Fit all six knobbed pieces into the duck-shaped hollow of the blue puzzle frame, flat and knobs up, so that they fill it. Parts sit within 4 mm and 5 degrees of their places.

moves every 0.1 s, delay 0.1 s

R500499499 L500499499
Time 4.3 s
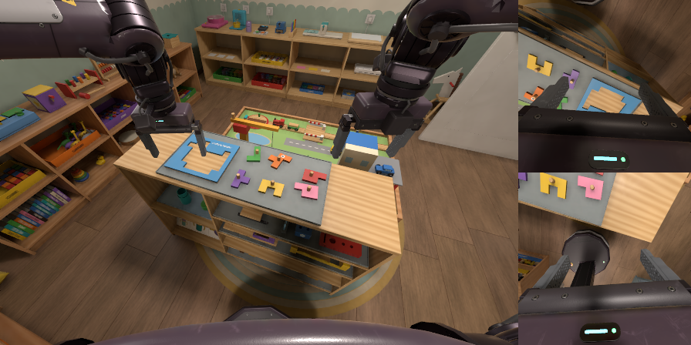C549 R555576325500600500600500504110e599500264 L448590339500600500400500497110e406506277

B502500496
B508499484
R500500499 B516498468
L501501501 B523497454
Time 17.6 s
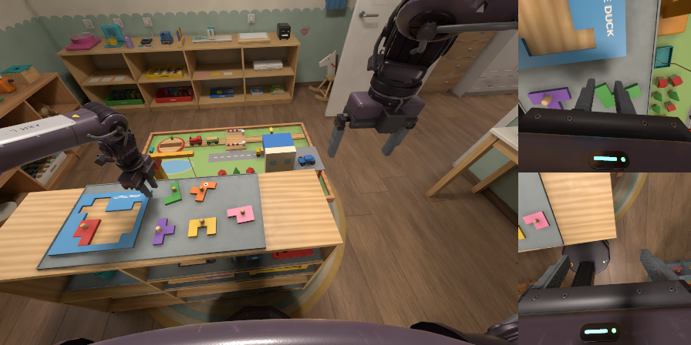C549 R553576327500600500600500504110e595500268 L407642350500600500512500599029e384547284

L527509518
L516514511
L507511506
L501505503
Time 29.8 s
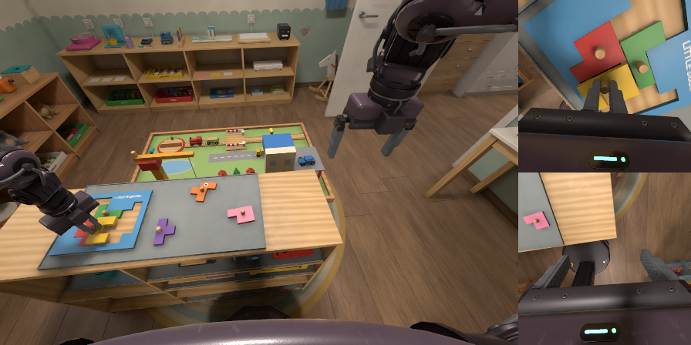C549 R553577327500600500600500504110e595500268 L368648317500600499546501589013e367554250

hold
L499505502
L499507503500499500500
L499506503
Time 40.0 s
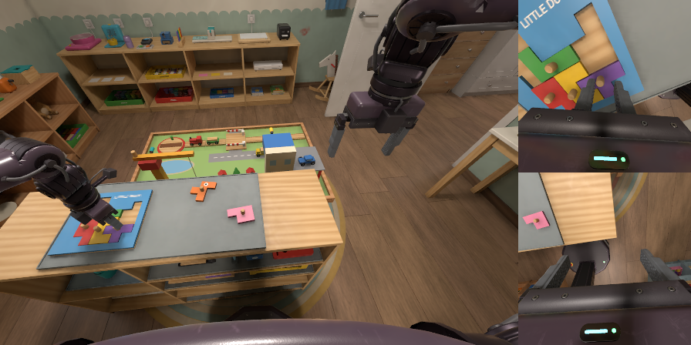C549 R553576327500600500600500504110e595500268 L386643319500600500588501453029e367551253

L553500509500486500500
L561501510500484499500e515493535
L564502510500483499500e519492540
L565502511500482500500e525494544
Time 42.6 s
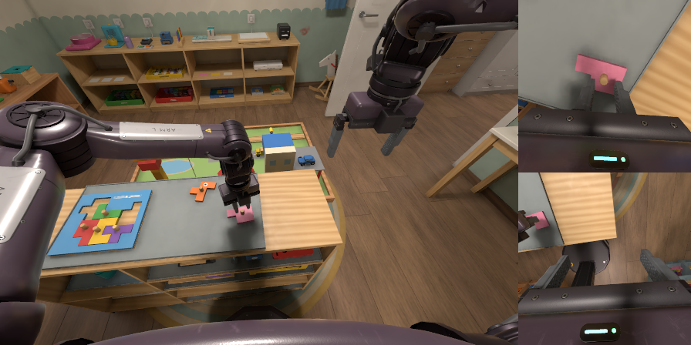C549 R552577327500600500600500504110e594500268 L483645333500600500592500539029e419549306

L498518500500500500493
L498519500
L499514501
L499508501
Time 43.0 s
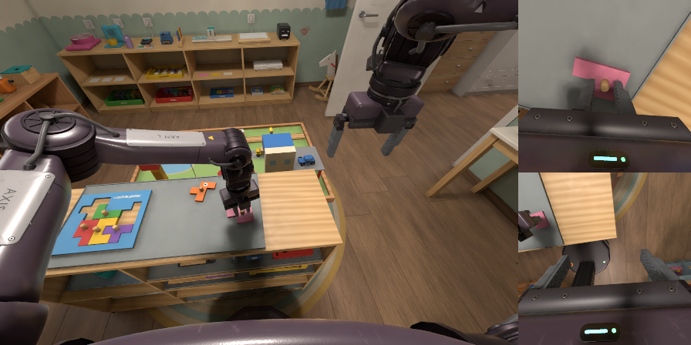C549 R552577327500600500600500504110e594500268 L483651333500600500592500539029e420552307

hold
hold
L499501501500500500478
hold
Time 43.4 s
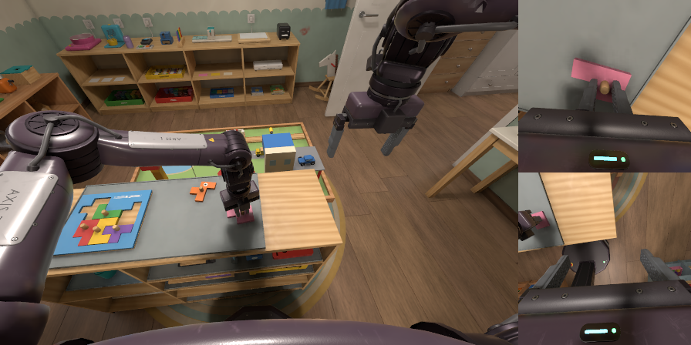C549 R552577327500600500600500504110e594500268 L483652333500600500592500539016e420553307

hold
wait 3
L499491501
L498481501
L492476501500503500500
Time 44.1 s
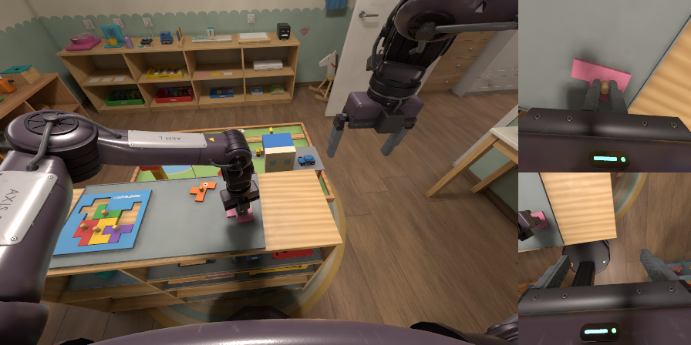C549 R552577327500600500600500504110e594500268 L483651333500600500592500539013e420552307

L484477500500508500500e495474496
L471482500499514500500e487469492
L457490500499520500500e475478487
L446497501500526499500e465489482
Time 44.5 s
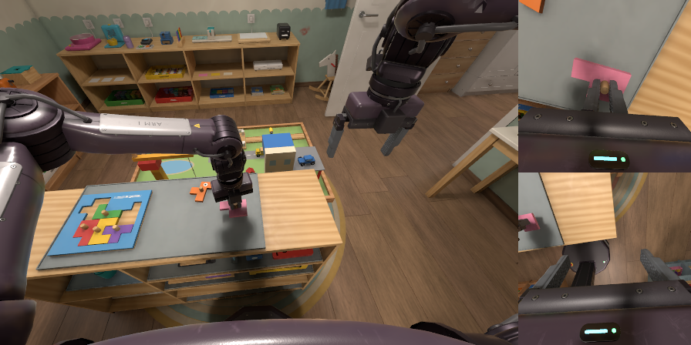C549 R552577327500600500600500504110e594500268 L476641333500600500596500528013e414542304

L438500500500530500500e462493478
L436501500500531500500
L436502500499531500500
L437502500499532501500
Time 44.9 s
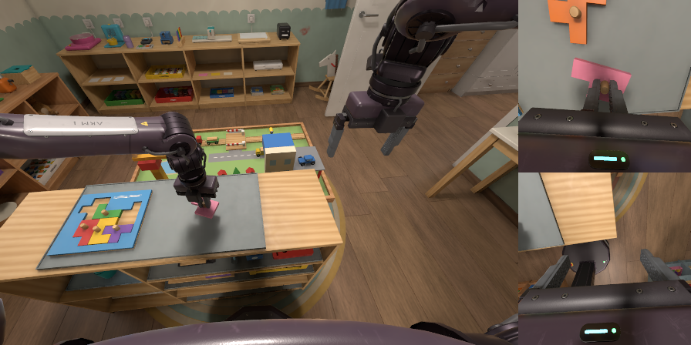C549 R552576327500600500600500504110e594500268 L451639333500600500599500484013e396538293

L437501500500532500500
L436501500500532500500e470508469
L436502500500531500500e474509470
L435502500500531500500e480508473
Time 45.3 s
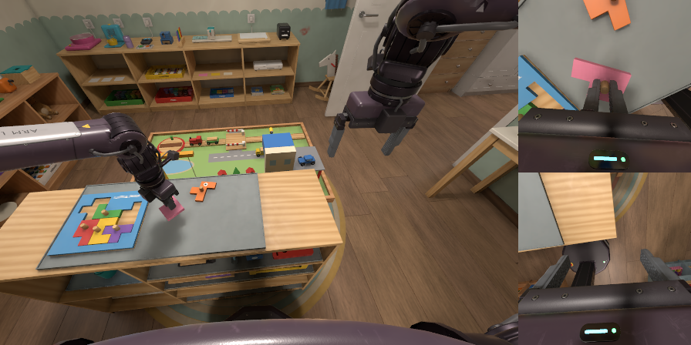C549 R552577327500600500600500504110e594500268 L423639332500600500580500440013e381540279

L438501500500531501500e484507476
L444502499500529501500
L453502500500524500500
L467505501500517499500
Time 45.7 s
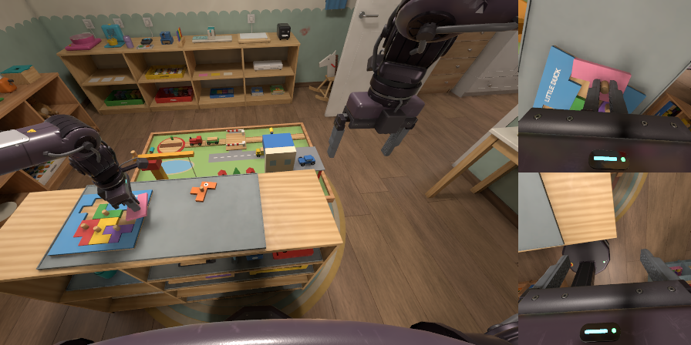C549 R553577327500600500600500504110e595500268 L396639332500600500545500411013e374543268

L481509502500510497500e496507494
L492517501500505495500e496511495
L498522501501501495500e497510496
L499516502501500497500e498506497
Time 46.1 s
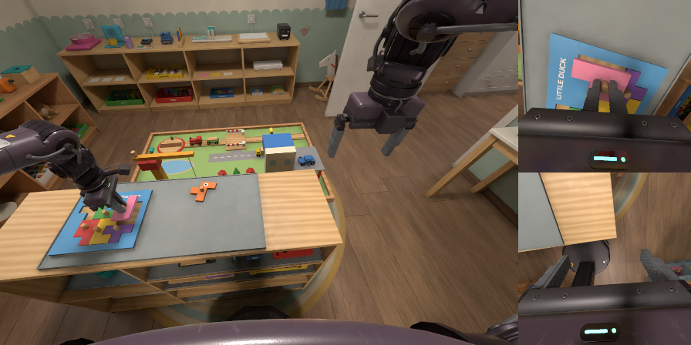C549 R553577327500600500600500504110e595500268 L386643332505600500528498404013e372546266

L499506501e499504498
Le498500496
hold
hold
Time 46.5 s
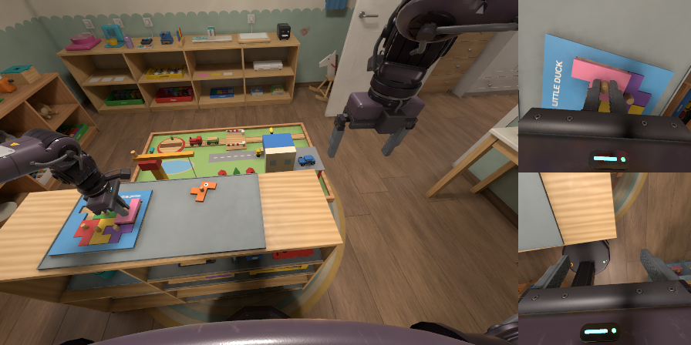C549 R553577327500600500600500504110e595500268 L386647332507600501528499404013e372548265

hold
hold
L499502502
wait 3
L499507501
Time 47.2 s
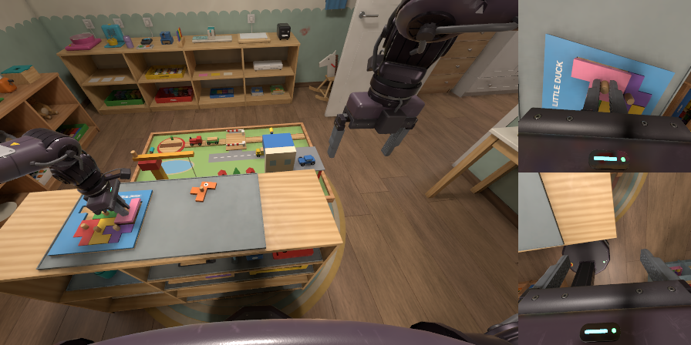C549 R553577327500600500600500504110e595500268 L386647332507600501528499404013e372548266

L499511500
L497509500
hold
L498505502499500504500
